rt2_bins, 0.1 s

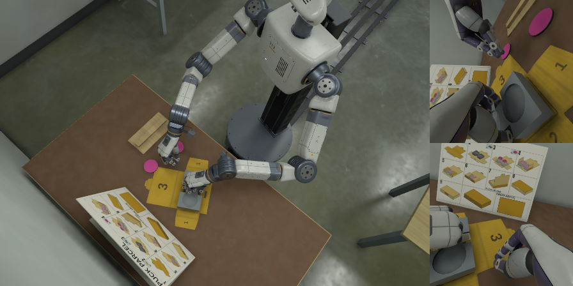R 696 77 74, -3 44 -90, 100 7 0, 0, tips 15 40 125, 17 51 126, 6 44 73, -10 40 65, -21 39 59. L 697 209 38, 37 25 -89, -67 74 -8, 31, tips 15 -15 124, 15 -77 125, 6 -45 63, -10 -43 56, -22 -42 51. Base. Camera 880 485 1360, -27 -28 -92, -82 58 7

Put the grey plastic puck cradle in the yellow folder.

0 128 128 128 128 128 128 255 128 128 128 128 128 128 128 128 128 128 128 128 128 128 128 128 128 128 128 128 128 214 128 128 128 128 128 128 128 128 128 128 128 128 128 128 128 128 128 128
